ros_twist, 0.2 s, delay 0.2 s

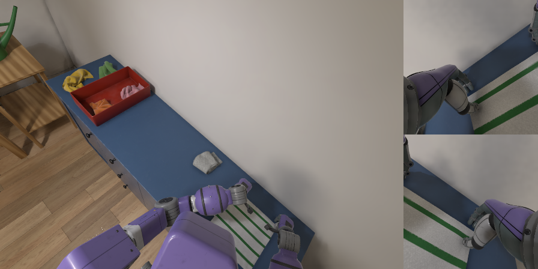R 660 -184 16, 0 0 -100, 100 4 0, 34, tips 15 22 124, 21 71 125, 4 71 125, -12 72 122. L 653 36 16, 0 0 -100, -100 -3 0, 34, tips 15 -22 124, 21 -71 125, 4 -72 126, -13 -72 122. Base. Camera 189 87 1000, 48 28 -83, 69 -70 16

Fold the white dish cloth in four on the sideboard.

right_twist: {linear: {x: 0.000, y: 0.000, z: 0.000}, angular: {x: 0.00, y: 0.00, z: 0.00}}
right_gripper: {position: 0.031}
right_thumb: {thumb_x: 0.001, thumb_y: 0.011, thumb_z: -0.001}
right_index: {index_x: 0.000, index_y: -0.010, index_z: 0.000}
right_middle: {middle_x: 0.000, middle_y: -0.017, middle_z: 0.000}
right_ring: {ring_x: 0.000, ring_y: -0.015, ring_z: 0.000}
left_twist: {linear: {x: 0.000, y: 0.000, z: 0.000}, angular: {x: 0.00, y: 0.00, z: 0.00}}
left_gripper: {position: 0.031}
left_thumb: {thumb_x: 0.003, thumb_y: -0.009, thumb_z: -0.001}
left_index: {index_x: 0.000, index_y: 0.016, index_z: -0.001}
left_middle: {middle_x: 0.000, middle_y: 0.018, middle_z: -0.001}
left_ring: {ring_x: 0.000, ring_y: 0.017, ring_z: 0.000}
cmd_vel: {linear: {x: 0.000, y: 0.000}, angular: {z: 0.00}}
